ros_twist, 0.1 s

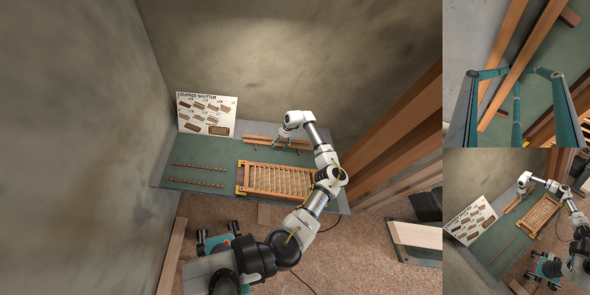R 601 -535 35, 0 0 -100, -94 35 0, 31, tips 0 -23 200, 18 12 200, -18 12 200. Base. Camera 118 -26 998, 49 -10 -86, -21 -98 -1

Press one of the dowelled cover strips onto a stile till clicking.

twist: {linear: {x: 0.000, y: 0.000, z: 0.000}, angular: {x: 0.00, y: 0.00, z: 0.00}}
gripper: {position: 0.014}
thumb: {thumb_x: 0.000, thumb_y: 0.000, thumb_z: 0.000}
index: {index_x: 0.000, index_y: 0.000, index_z: 0.000}
middle: {middle_x: 0.000, middle_y: 0.000, middle_z: 0.000}
cmd_vel: {linear: {x: 0.000, y: 0.000}, angular: {z: 0.00}}
